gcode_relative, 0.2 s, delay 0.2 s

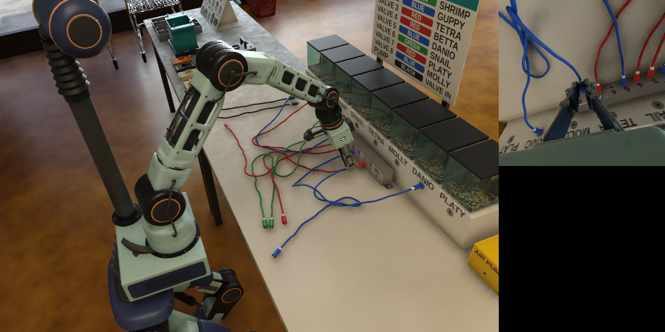R 618 94 75, 33 -3 -94, 7 100 -1, 13. Base. Camera 75 -794 929, 18 75 -63, 94 -32 -10

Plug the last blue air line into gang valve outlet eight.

G91 G1 X3.9 Y0.0 Z-5.1 A0.0 B0.0 C0.0 S0.0
